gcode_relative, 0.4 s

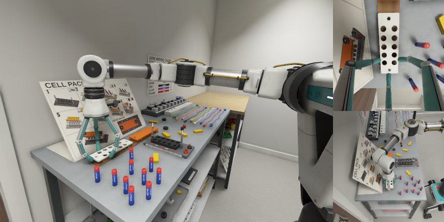R 658 43 26, 0 0 -100, -78 62 0, 55, tips 0 -33 199, 32 20 199, -27 16 199. Base. Camera 278 393 325, 35 -90 -27, -93 -37 5

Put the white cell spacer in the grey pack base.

G91 G1 X-48.7 Y-29.6 Z35.8 A0.1 B-0.1 C20.2 S40.1
